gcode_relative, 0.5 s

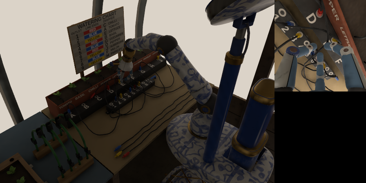R 638 19 129, 21 11 -97, 47 -88 0, 21, tips 0 -18 146, 17 10 147, -16 9 147. Base. Camera -322 887 1037, 55 -57 -62, -73 -68 -1

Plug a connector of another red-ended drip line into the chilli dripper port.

G91 G1 X1.4 Y-0.4 Z-2.1 A0.0 B0.0 C0.0 S21.6
